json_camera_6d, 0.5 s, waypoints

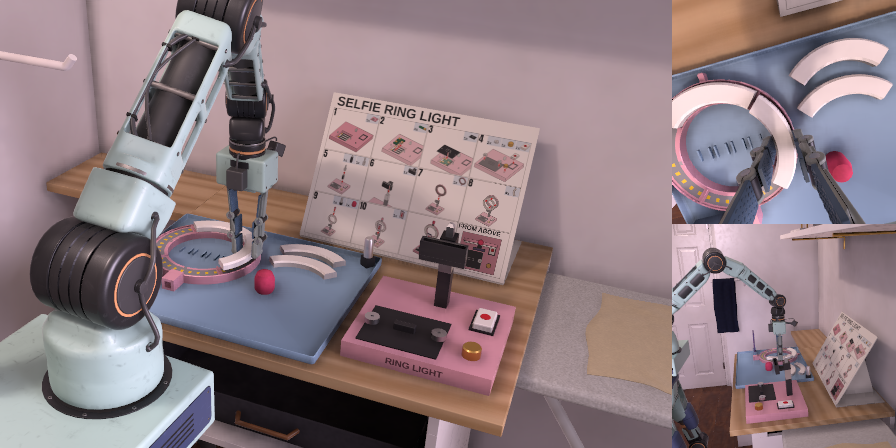R -165 36 1455, -5 89 45, 93 20 -29, 27. Base. Camera 754, 5 -89 -45
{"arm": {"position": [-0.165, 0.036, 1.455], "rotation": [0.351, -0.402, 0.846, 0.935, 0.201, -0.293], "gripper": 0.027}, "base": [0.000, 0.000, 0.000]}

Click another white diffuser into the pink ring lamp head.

{"arm": {"position": [-0.166, 0.054, 1.464], "rotation": [0.351, -0.403, 0.845, 0.935, 0.201, -0.292], "gripper": 0.000}, "base": [0.000, 0.000, 0.000]}
